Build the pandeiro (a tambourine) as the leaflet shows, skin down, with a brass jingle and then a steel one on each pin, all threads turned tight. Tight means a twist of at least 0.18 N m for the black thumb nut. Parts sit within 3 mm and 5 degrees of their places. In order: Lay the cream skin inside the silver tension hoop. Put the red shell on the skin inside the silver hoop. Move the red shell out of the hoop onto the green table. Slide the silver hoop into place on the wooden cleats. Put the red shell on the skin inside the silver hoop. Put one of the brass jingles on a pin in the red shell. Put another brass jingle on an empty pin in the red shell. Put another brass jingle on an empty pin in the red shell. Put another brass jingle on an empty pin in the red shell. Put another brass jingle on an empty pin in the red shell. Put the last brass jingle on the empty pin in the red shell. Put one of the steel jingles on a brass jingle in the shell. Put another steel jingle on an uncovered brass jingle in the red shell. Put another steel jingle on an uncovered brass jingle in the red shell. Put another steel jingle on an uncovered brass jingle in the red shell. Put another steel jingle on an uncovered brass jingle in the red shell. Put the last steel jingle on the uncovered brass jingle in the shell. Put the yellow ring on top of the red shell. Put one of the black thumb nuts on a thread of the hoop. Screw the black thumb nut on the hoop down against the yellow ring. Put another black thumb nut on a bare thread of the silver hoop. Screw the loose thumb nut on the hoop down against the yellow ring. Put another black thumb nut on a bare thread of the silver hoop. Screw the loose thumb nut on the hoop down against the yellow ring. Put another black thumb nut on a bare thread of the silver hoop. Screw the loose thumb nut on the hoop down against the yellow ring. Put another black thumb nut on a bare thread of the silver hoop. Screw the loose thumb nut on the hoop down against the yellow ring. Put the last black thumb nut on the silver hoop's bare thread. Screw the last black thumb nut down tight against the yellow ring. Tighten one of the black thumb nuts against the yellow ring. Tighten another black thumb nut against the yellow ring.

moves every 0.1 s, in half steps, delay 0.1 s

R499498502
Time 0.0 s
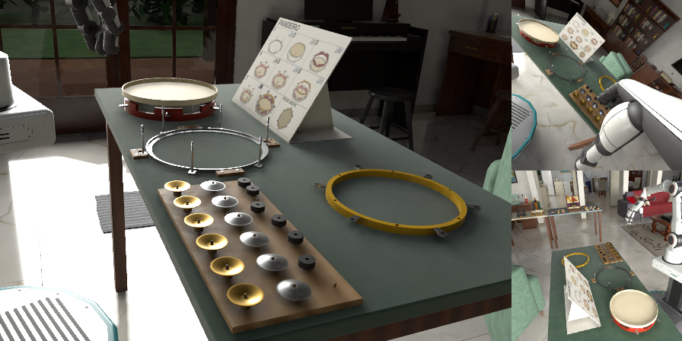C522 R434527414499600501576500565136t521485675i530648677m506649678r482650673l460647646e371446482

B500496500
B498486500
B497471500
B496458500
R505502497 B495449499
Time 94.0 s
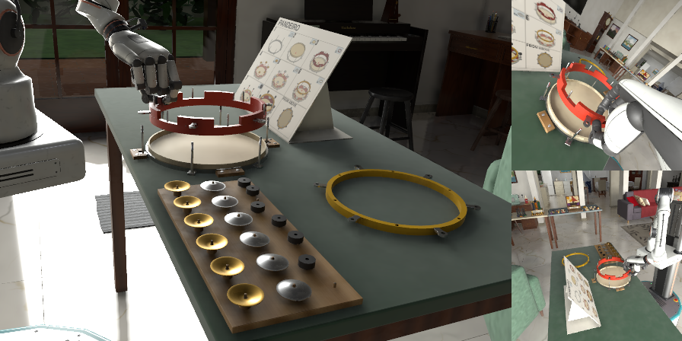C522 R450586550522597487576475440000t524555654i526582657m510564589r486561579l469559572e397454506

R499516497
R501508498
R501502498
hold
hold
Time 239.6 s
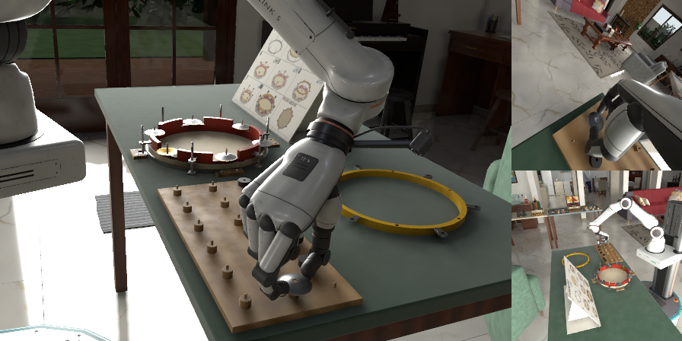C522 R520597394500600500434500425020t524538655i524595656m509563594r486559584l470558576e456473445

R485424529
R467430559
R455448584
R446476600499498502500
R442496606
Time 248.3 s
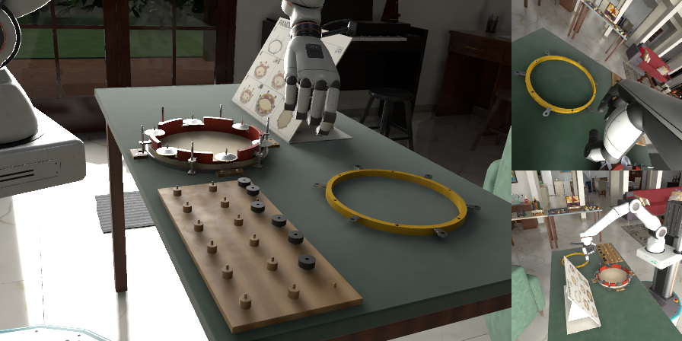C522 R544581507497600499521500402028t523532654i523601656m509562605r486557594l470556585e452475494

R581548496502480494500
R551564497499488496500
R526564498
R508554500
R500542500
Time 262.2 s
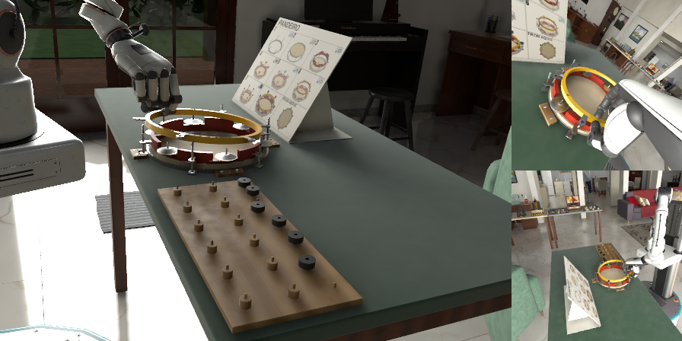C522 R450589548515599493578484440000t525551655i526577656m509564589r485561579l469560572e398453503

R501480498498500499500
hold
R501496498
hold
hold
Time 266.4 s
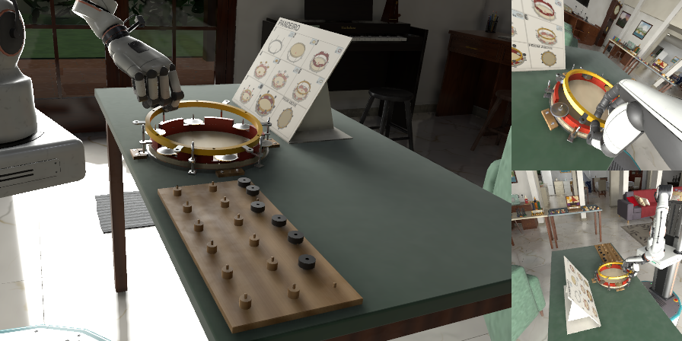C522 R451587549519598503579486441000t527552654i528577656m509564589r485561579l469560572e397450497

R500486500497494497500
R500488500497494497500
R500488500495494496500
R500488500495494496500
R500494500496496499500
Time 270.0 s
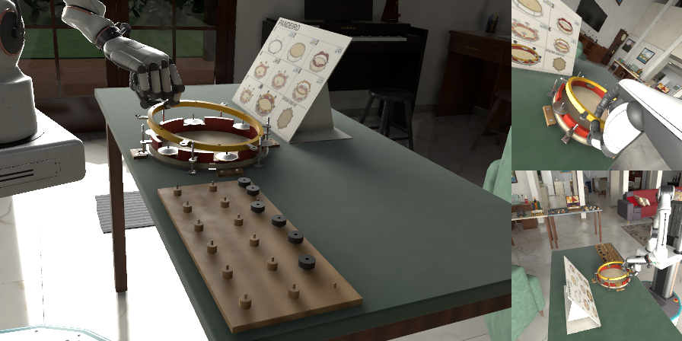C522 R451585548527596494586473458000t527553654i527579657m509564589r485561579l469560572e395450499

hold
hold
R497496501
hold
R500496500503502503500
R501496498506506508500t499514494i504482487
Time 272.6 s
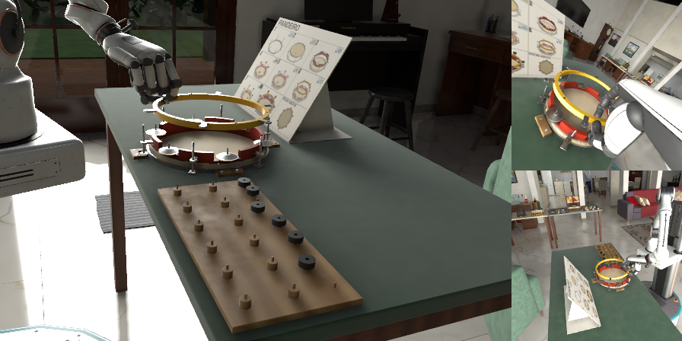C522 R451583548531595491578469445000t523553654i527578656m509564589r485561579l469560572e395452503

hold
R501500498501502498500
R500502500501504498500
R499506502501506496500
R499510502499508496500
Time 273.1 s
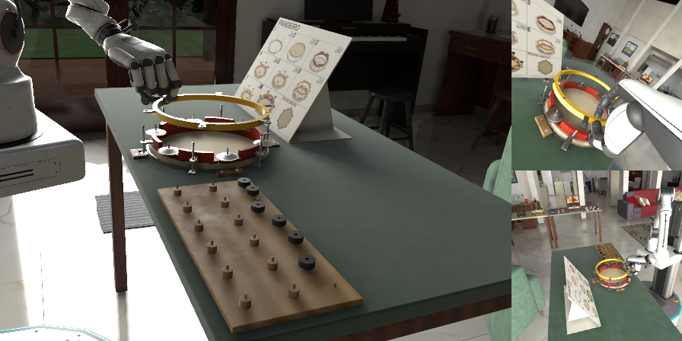C522 R451584548532594491576469442000t523553654i527578656m509564589r485561579l469560572e395453505

R499514504499508496500
R499516504501506496500
R500516500501504496500t503514494i502483489
R500512500501504498500
R500508500
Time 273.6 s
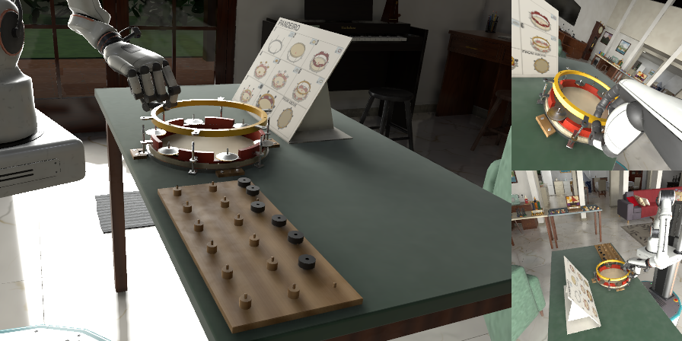C522 R451588549534593489571467438000t524553654i530577656m509564589r485561579l469560572e396457511

R501506498
hold
hold
Rt504514494
R501498498501500498500
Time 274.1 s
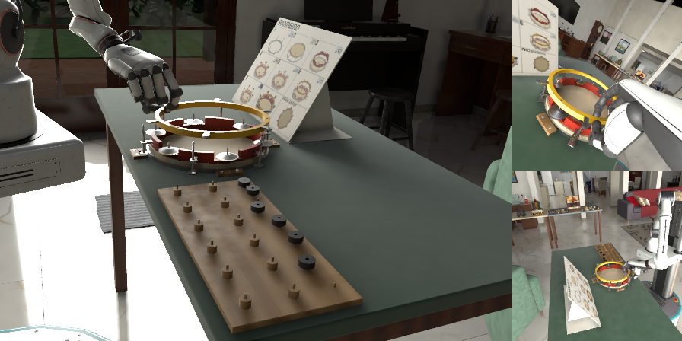C522 R451589549533594489571467438000t524553654i531577656m509564589r485561579l469560572e396458512

hold
hold
R499498497500502500500
R499500497500504500500
R501500496498506499500
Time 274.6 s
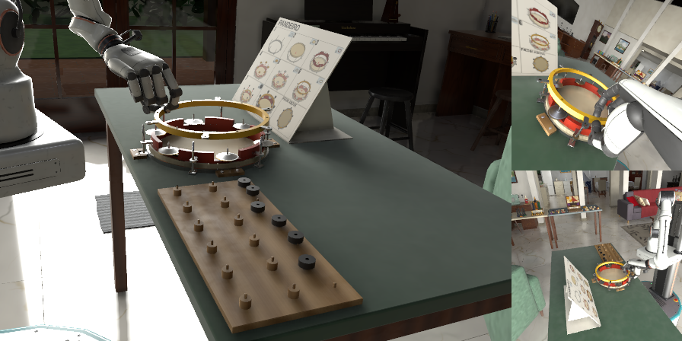C522 R451589549533594488570467437000t524553654i531577656m509564589r485561579l469560572e396458512

R501500496498508499500
R499498496500510500500
R499498496500510500500t504515494i499483489
R501498496497508501500
R501500498497506501500
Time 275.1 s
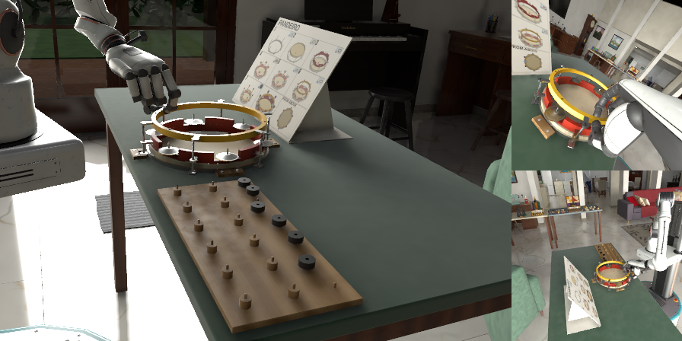C522 R451590549531594484565467432000t524553654i529578656m509564589r485561579l469560572e397459514

hold
hold
hold
Rt505515494
hold
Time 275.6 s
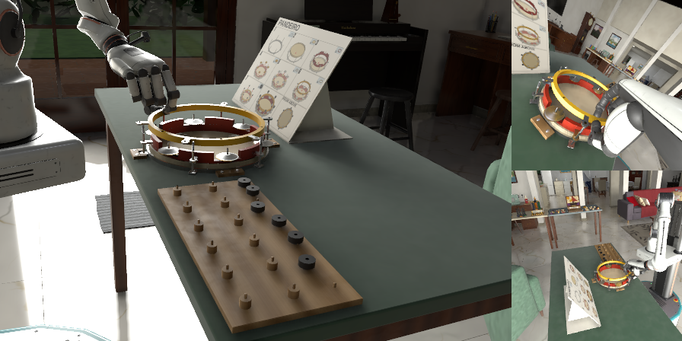C522 R451590549531594484564467431000t525553654i529578656m509564589r485561579l469560572e397460515

hold
hold
hold
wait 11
Rt506515494
hold
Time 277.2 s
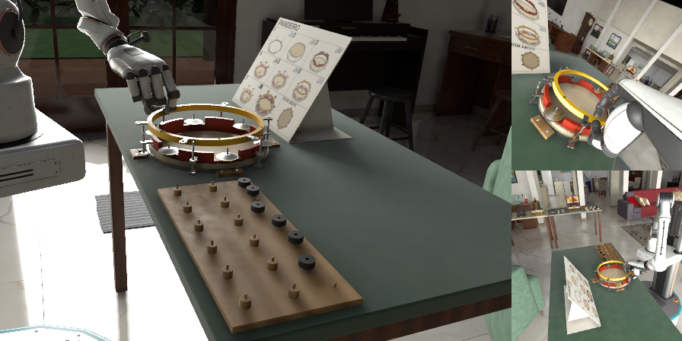C522 R451590549531594484564467431000t525553654i529578656m509564589r485561579l469560572e397460515

R499498497501498498500
hold
R501498496498498499500
R501498496498496499500
R501498496498496499500
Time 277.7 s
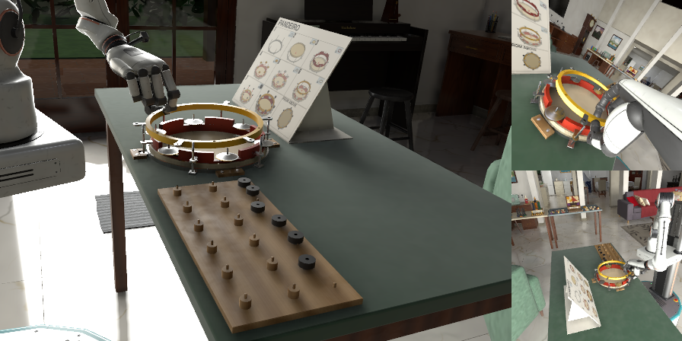C522 R451590548531594484566466433000t527552654i529578656m509564589r485561579l469560572e397460514

R499498497499494497500
R499498497499494497500
R501498498500494500500
R501498498500496500500
R501498498498496499500
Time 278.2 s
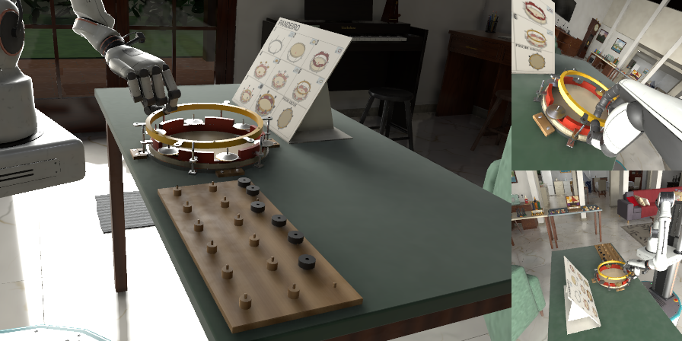C522 R451590548532593485569466436000t527552654i529578657m509564589r485561579l469560572e396459513

hold
hold
R499498496501498498500
hold
hold
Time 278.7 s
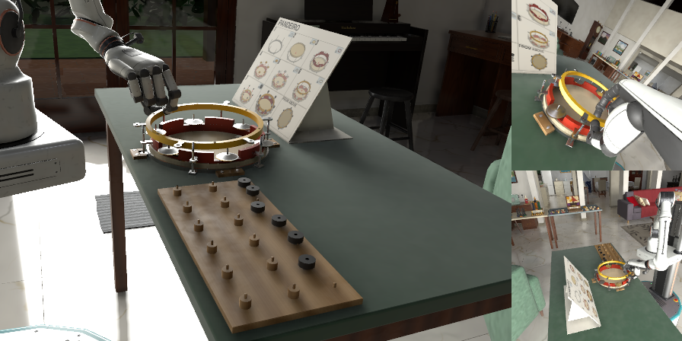C522 R451590548533593485571465438000t528552654i529578657m509564589r485561579l469560572e396459513

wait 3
R501494498
R501488498
R501482498
R501474498
R501462496
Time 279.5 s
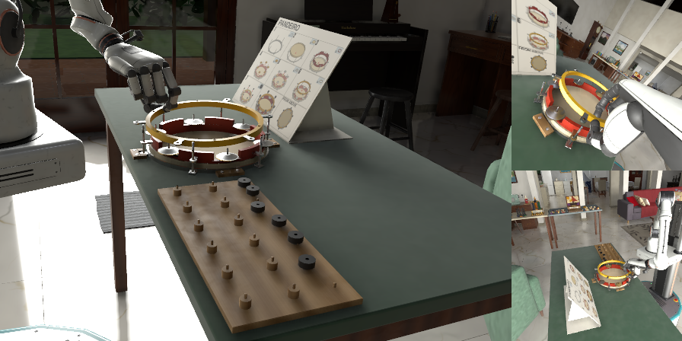C522 R451587548533593485570465438000t528552654i529578657m509564589r485561579l469560572e396457511

R508450494498500499500
R530446484498502499500
R553450472
R571470461498504499500
R583488457498506499500
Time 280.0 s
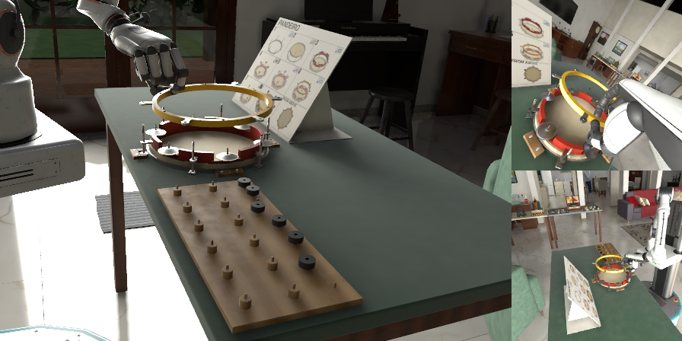C522 R459575544532594485570466437000t528552654i529578657m509564589r485561579l469560572e399451500

R588498454499508497500
R588498454497508497500
R585498455497506497500
R586500453499508497500
R586500453499508497500
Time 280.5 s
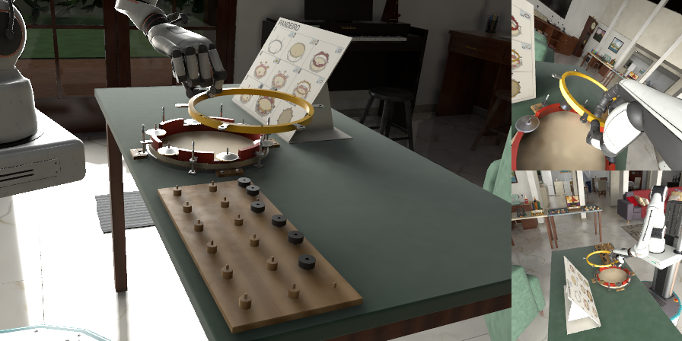C522 R483574532529594481566466433000t528552654i529578657m509564589r485561579l469560572e408451497

R588498454497508497500
R585498455497508497500
R587500456497510497500
R587500456497510497500
R587500456499508497500
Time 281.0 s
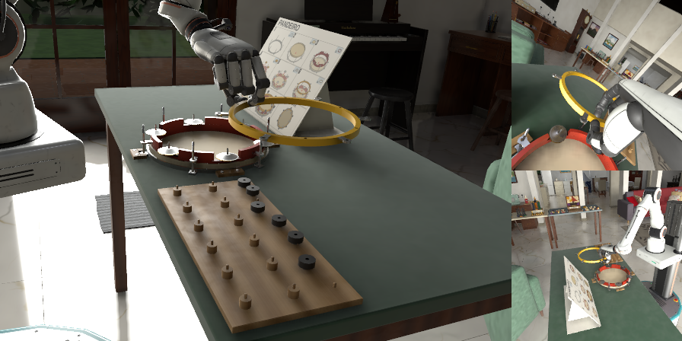C522 R507574519527594477560465428000t528552654i529578657m509564589r485561579l469560572e420455496

R587498456499508497500
R585498455497508497500
R585498455497508497500
R588498454499506497500
R588500454499506497500
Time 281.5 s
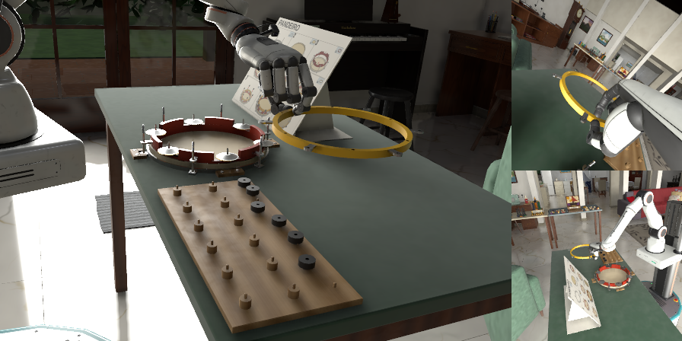C522 R531574507524593474555465424000t528552654i529578657m509564589r485561579l469560572e432460495

R585502455497506497500
R582514458497504497500
R572530464499504497500
R548558475
R523580488499500496500t502515494i501482488
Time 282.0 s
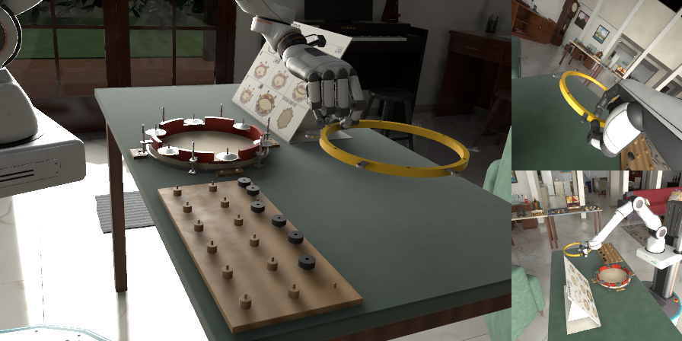C522 R552579495522593472551465422000t528553654i529578657m509564589r485561579l469560572e446470495

R507582498
R500572500
R497554501
R497538501
R498516499
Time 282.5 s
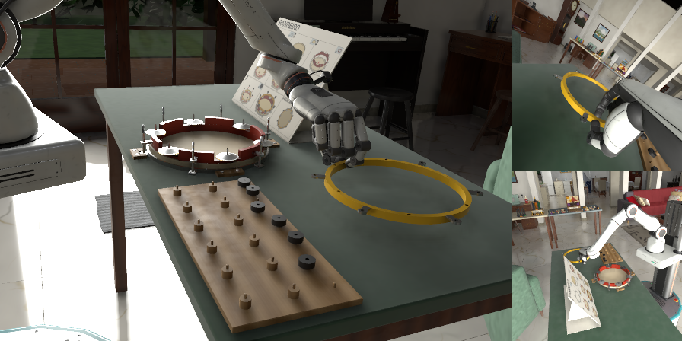C522 R554599494523593472551464422000t527553654i528578657m509564589r485561579l469560572e453480499

R498502499
hold
R498498499
hold
hold
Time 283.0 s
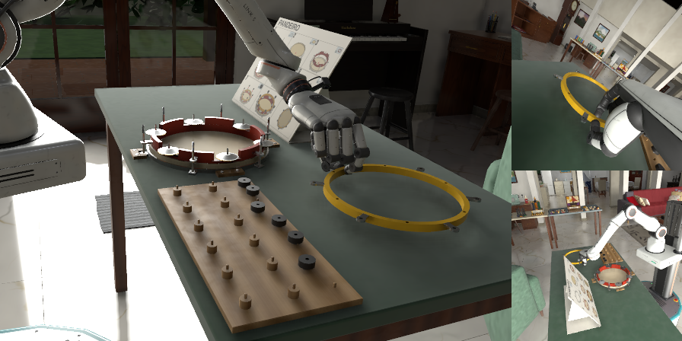C522 R554600494523593472551464422000t527553654i528578657m509564589r485561579l469560572e453480499

hold
R497498501
hold
hold
hold
R499498497500500500500
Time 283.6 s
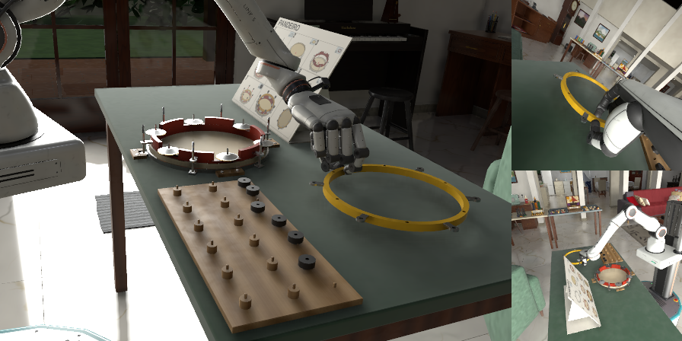C522 R554600495523593472551464422000t527553654i528578657m509564589r485561579l469560572e453480499

R499504497
R498508499502500501500
R498508499503500503500
R499508497503500503500
R499508497
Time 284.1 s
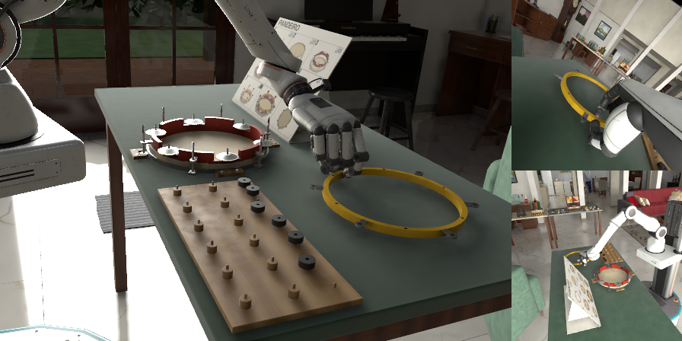C522 R554603495521594474551467421000t527553654i528578657m509564589r485561579l469560572e454481498

R498508499503500503500
R498508499507500504500
R499506497509500505500
R498498499500500500500
R498496499496500499500
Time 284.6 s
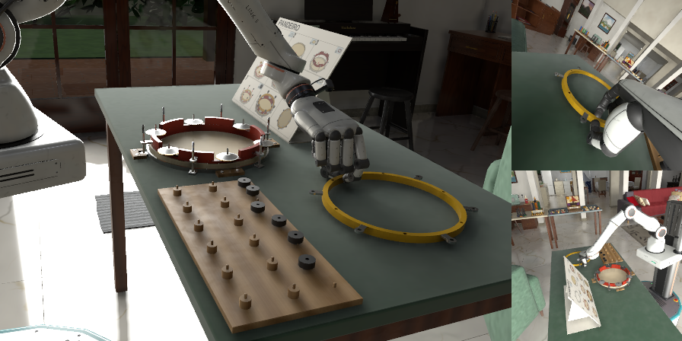C522 R554605495518596478552471420000t527553654i528578656m509564589r485561579l469560572e455480497

hold
hold
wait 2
R499498497502500501500
R501498498509500505500
R501498496513500510500
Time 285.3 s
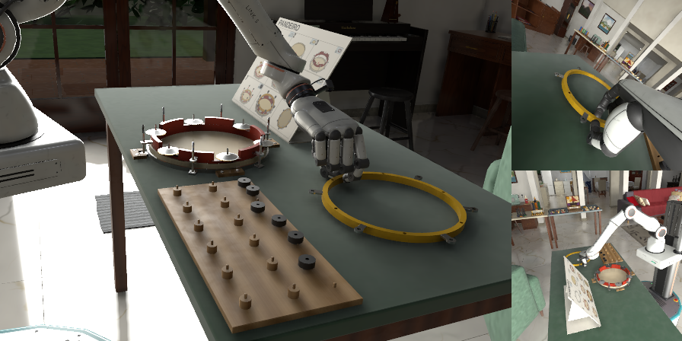C522 R553605495516597480553474419000t527552654i528577656m509564589r485561579l469560572e455480496

R501500496517500514500
R501504498516500515500
R499502497510500509500
hold
R498498499
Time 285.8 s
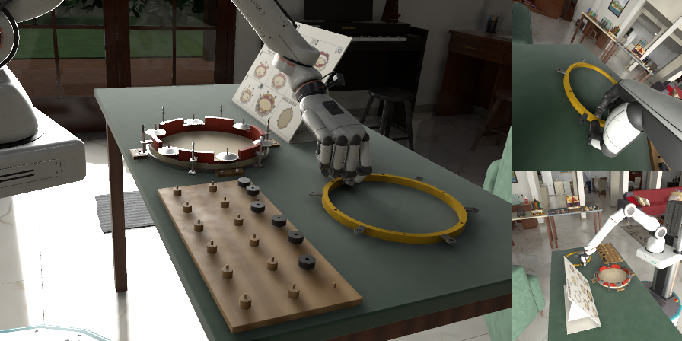C522 R553606495507599491554488417000t527552655i528577656m509564589r485561579l469560572e455478492

hold
R498498499502500501500t501512495i501487492
Rt500504499i500495498
Rt501500500i501500500
R500498500501502503500t501499500i501501500
R500498500505506504500t501498499i501502499
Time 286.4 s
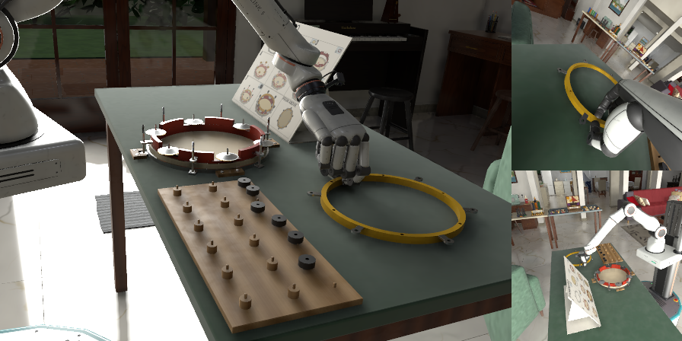C522 R553606495507599492554489417000t527551656i527578656m509564589r485561579l469560572e455478492

R500496500507508504500t500498499i500502499
R500494500508510507500t500494500i500507500m500499502r500499502l500499502
R502494501510512507500t498492500i498511501m500499508r500500505l500500504
R500494500510512507500t498495500i498509501m500497511r500497508l500498505
Rm500498511r500499504l502497508
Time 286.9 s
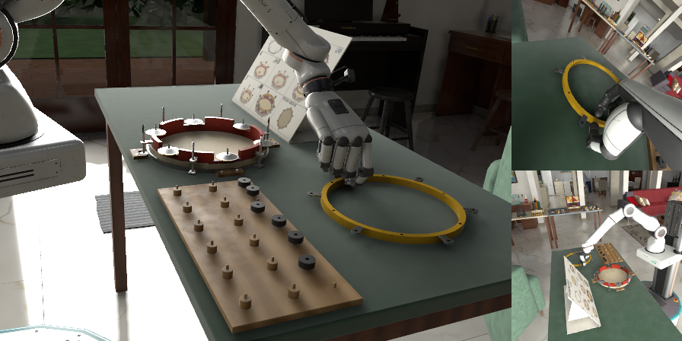C522 R554605496501600499547499411011t526543655i526588656m509563594r485561583l468559575e457479490

Ri499501500m499499508r501496506l501498505
Rt499501500r500498507
Rl500500502
R500500500i500499500m500501501r500500503
R499502502500502500500r500501501l501500502
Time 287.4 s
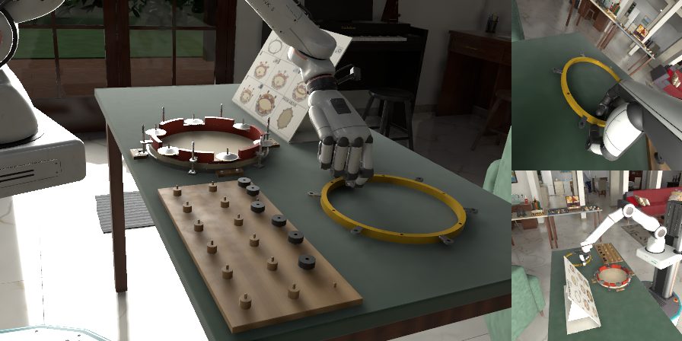C522 R553605496499600500545501411011t524543655i525590657m509561604r486557593l469557582e457479490

R497504501l501499502
R497504501498504499500m500500501r500500501
R498502499
R498500499
R498500499
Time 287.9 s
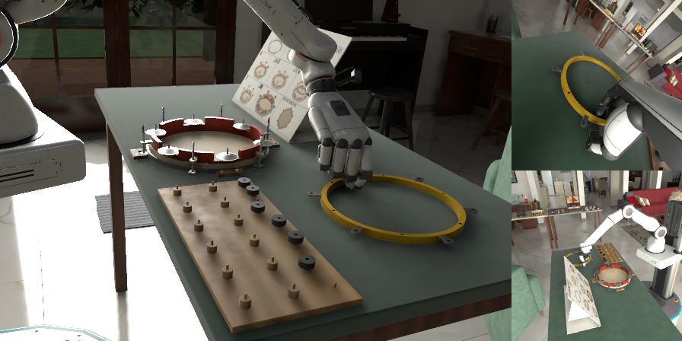C522 R553606496500600499543500410011t524543655i525590656m509562605r486557594l470556584e458481491

Ri499500500
hold
Rt500503500i500497500
Rt500505500i501495500
hold
Rt500504500i500495501
Ri500496501
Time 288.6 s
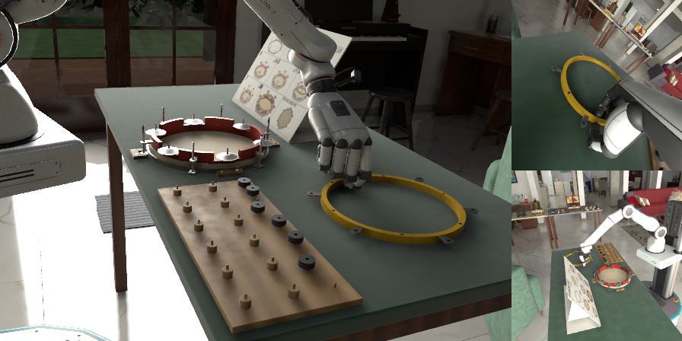C522 R553606496500600499543500410004t524548655i526585656m509562605r486557594l470556584e458481491

Rt500502500i500495501
Rt500503500i501495500
Rt500504500i501495500
Rt500504500i501495500
Rt500502498i500497498r500500499
Rt501509495i501491495m500500496r500501496l501500497
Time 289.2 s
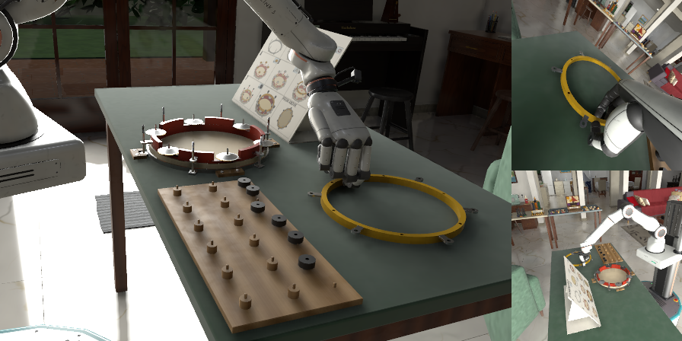C522 R553606496500600499543500410000t524552656i526579657m509562605r486557594l470556584e458480491

Rt502515491i503485490r500500496
Rt502517491i503484491m500500495r500500496l501501496
Ri503483491m500500495r500500496l501501496
Rt502517492r500500496
Rt504517492m500500496r500501496l500501497
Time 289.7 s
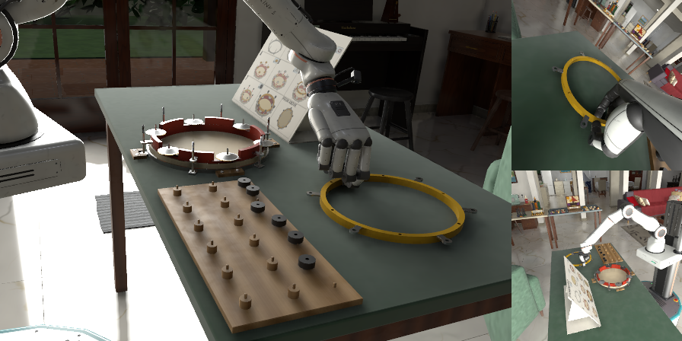C522 R553606496500600499543499410000t523552654i526578656m509562599r486557588l470557579e458481491

Rm500500496r500501496l500501497
hold
R497496501498500499500m500500496r500501496l500501497
R497492501493500496500m500500496r499501496l500501497
R497486501489500495500
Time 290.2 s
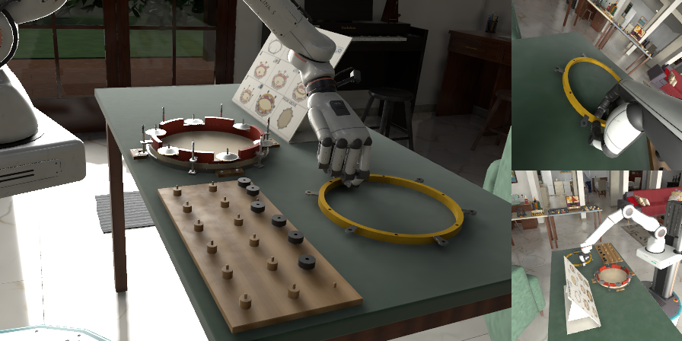C522 R553606496501600497543497410000t524552654i526578657m509562593r486558583l469558575e457481492

R497482501487502494500i503484490m500501497r499502498l500501498
R497474501485502493500
R497466503487500494500
R499460502493500496500i499483489m500501499r500502499
R498458499496500499500
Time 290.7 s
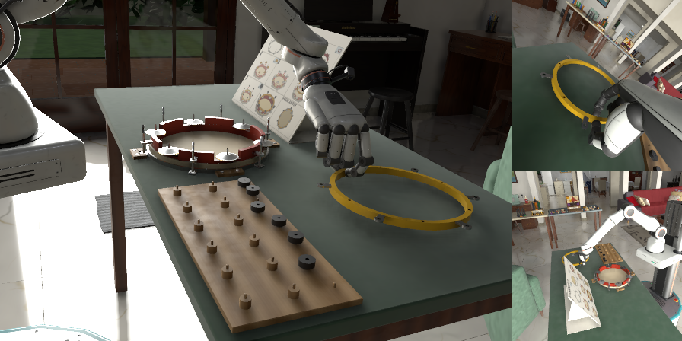C522 R553599496506599486542485411000t524553654i531578657m509563589r486560580l469560572e455479495

R498464499
R498474499
R500486500
hold
hold
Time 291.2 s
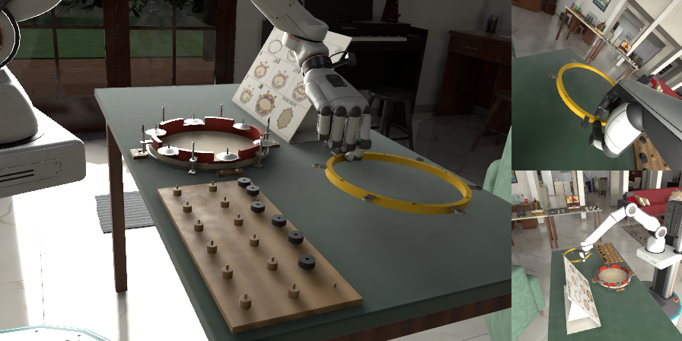C522 R553593496506599485543484411000t522553654i526578657m509564589r486561579l469560572e453477494

R499480497499498497500
R496458499
R486436506501494498500
R471430514500492500500
R444446526501490498500
